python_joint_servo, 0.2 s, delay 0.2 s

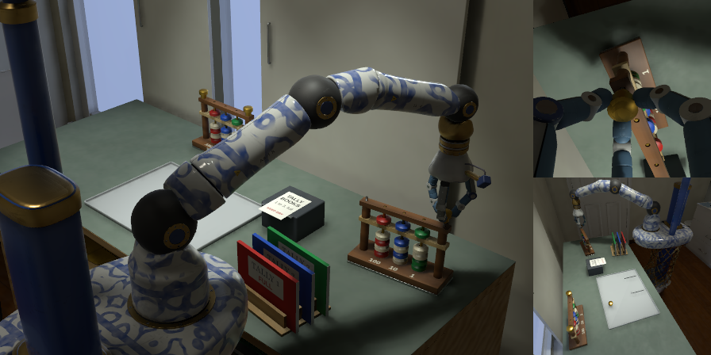R joints 15 57 -10 51 9 73 -160, 645 -206 194, 0 0 -100, -72 69 0, 22, tips 0 -19 146, 17 10 146, -16 9 146. Torso joints 571. Base. Camera -580 -876 1029, 62 61 -49, 70 -72 -1
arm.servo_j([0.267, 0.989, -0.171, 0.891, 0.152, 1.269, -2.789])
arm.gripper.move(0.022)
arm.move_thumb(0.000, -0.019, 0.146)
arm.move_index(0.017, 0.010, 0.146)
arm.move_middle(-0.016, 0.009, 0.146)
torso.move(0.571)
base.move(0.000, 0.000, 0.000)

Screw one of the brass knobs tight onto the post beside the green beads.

arm.servo_j([0.267, 0.993, -0.168, 0.908, 0.152, 1.247, -2.791])
arm.gripper.move(0.007)
arm.move_thumb(0.000, -0.006, 0.140)
arm.move_index(0.000, 0.000, 0.137)
arm.move_middle(0.000, 0.000, 0.137)
